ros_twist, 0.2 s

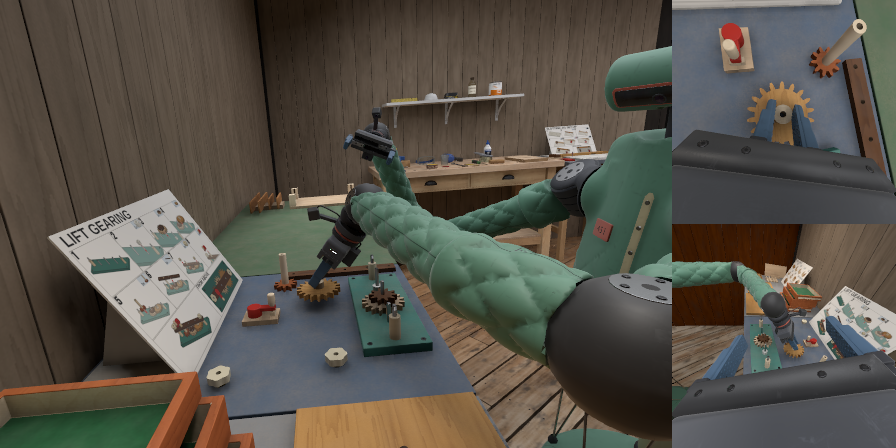R 683 -213 316, 22 96 -17, 91 -14 39, 110. L 828 13 60, 56 -17 -81, -29 -96 0, 23. Base. Camera 760 763 380, 2 -97 -25, -100 0 -7

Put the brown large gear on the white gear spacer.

right_twist: {linear: {x: -0.002, y: -0.001, z: 0.001}, angular: {x: 0.00, y: 0.00, z: 0.00}}
right_gripper: {position: 0.110}
left_twist: {linear: {x: -0.137, y: -0.006, z: 0.143}, angular: {x: 0.01, y: 0.00, z: -0.21}}
left_gripper: {position: 0.000}
cmd_vel: {linear: {x: 0.000, y: 0.000}, angular: {z: 0.00}}
